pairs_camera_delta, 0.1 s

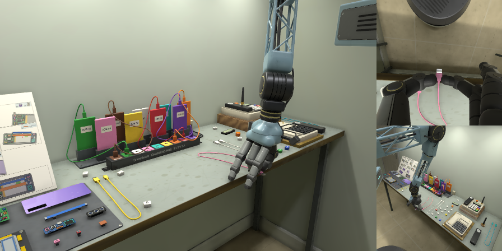R 231 148 893, -10 95 30, -73 14 -67, 8, tips 0 -17 157, 30 100 174, 0 14 160, -30 103 173. Base. Camera 1231, 0 -96 -29

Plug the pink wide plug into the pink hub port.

position x=+5 y=+13 z=-6 rotation rx=+0.3 ry=-0.2 rz=+2.0 grip=-8 thumb thumb_x=+0 thumb_y=+9 thumb_z=-5 index index_x=+0 index_y=-1 index_z=+1 middle middle_x=+0 middle_y=-13 middle_z=-8 ring ring_x=+0 ring_y=-3 ring_z=+1 | base forward=+0 left=+0 turn_left=+0.0
